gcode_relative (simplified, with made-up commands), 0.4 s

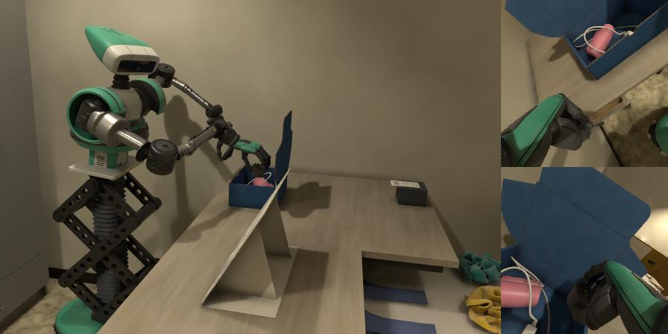R 572 83 959, 28 16 -95, 96 2 28, 47, tips 16 17 124, 21 78 125, 4 81 126, -12 74 122, -27 76 109. L 346 388 900, -30 0 -96, -96 -1 30, 0, tips 14 -42 123, 22 -50 126, 4 -50 126, -12 -51 122, -27 -53 109. Base. Camera 873 -1716 1462, -17 95 -27, 98 19 3

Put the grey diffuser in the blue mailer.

T1 G91 G1 X11.1 Y14.3 Z-57.2 A-2.0 B-3.4 C-0.3 S32.6
